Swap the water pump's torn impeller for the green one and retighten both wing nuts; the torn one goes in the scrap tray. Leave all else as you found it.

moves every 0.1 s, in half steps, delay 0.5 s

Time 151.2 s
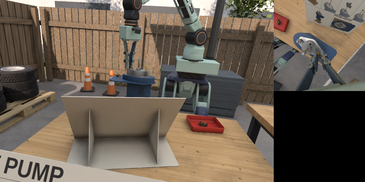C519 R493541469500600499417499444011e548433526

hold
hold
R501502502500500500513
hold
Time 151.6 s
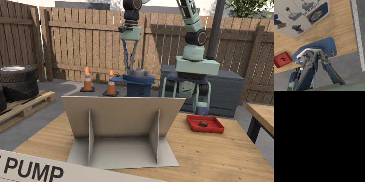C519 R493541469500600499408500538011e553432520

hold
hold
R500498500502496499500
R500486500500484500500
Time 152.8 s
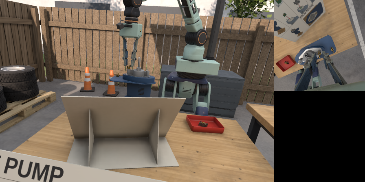C519 R493537469500600500401500517025e553431523

R498500501500380500500
R500502500500380500500e477508523
R500502500500380500500
R500500500500380500500
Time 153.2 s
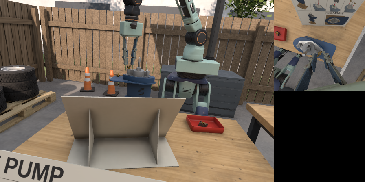C519 R493537469499600500422500438025e549432527

R502500499500382500500e475514523
R500500500500380500500
R498500501502380499500
R500500500500380500500
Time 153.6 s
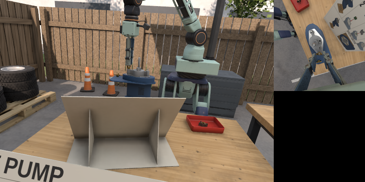C519 R493537469499600500500500400025e545434532

R502500499500380500500e472522527
R500500500500378500500
R499500498500380500500
R499500498500380500500e472524522
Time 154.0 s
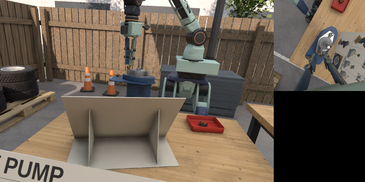C519 R493537469500600500578500438025e540436537

R500500500500382500500
R500500500500382500500e472530522
R502500499500380500500
R500500500500380500500
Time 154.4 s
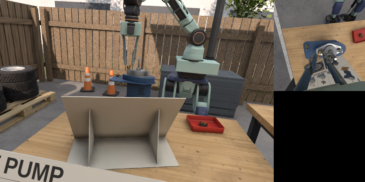C519 R493537469500600500599500511025e536440541

R500500500500380500500e474534518
R500502500500380500500
R500502500500384500500
R500504500501396502500e479532512
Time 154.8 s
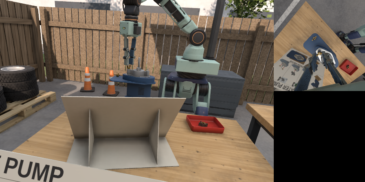C519 R493537469500600500553500585025e530446546

R500508500500414503500
R500522500500438500500
R500528500500462500500
R500520500500484500500
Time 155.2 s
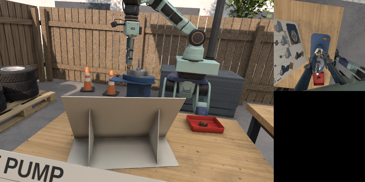C519 R493537469500600500467500594025e524453550

R500508500500496500500
hold
R500500500
R500498500500500500475
